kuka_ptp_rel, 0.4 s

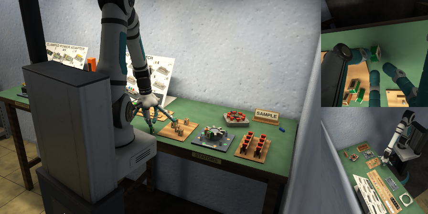R joints -26 10 136 -15 36 1, 397 123 58, 5 -14 -99, 80 60 -4, 27, tips 0 -22 147, 113 -37 129, 13 18 146, -12 18 146, -112 -36 130. Torso joints 630. Base. Camera -477 -632 644, 72 57 -40, 62 -78 0

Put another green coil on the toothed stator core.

PTP_REL {A1 -0.37, A2 3.47, A3 0.10, A4 -2.24, A5 -3.16, A6 3.06}
GRIP(27.6)
